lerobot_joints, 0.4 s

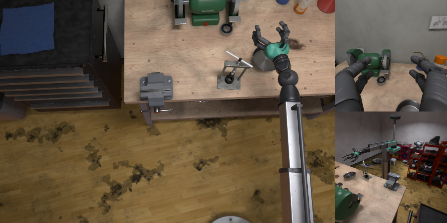R joints 93 183 223 61 -15 28, 53 -1125 288, 18 -98 -12, -98 -18 0, 88, tips 18 -52 147, 18 52 147, -18 52 147, -18 -52 147. Torso joints 889. Camera 460 -496 1255, 2 -26 -97, -100 -1 -1
{"j1.pos": 92.7, "j2.pos": 182.8, "j3.pos": 222.8, "j4.pos": 60.8, "j5.pos": -14.8, "j6.pos": 28.3, "grip.pos": 70, "thumb_x.pos": 18.4, "thumb_y.pos": -52.0, "thumb_z.pos": 147.1, "index_x.pos": 18.4, "index_y.pos": 51.9, "index_z.pos": 146.7, "middle_x.pos": -18.4, "middle_y.pos": 51.8, "middle_z.pos": 146.7, "ring_x.pos": -18.4, "ring_y.pos": -51.8, "ring_z.pos": 146.7, "t1.pos": 888.9}

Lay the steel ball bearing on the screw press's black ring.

{"j1.pos": 91.3, "j2.pos": 226.2, "j3.pos": 265.2, "j4.pos": 68.5, "j5.pos": -21.8, "j6.pos": 20.1, "grip.pos": 70, "thumb_x.pos": 18.4, "thumb_y.pos": -53.0, "thumb_z.pos": 146.7, "index_x.pos": 18.4, "index_y.pos": 52.4, "index_z.pos": 146.8, "middle_x.pos": -18.4, "middle_y.pos": 52.4, "middle_z.pos": 146.8, "ring_x.pos": -18.4, "ring_y.pos": -52.4, "ring_z.pos": 146.8, "t1.pos": 888.9}
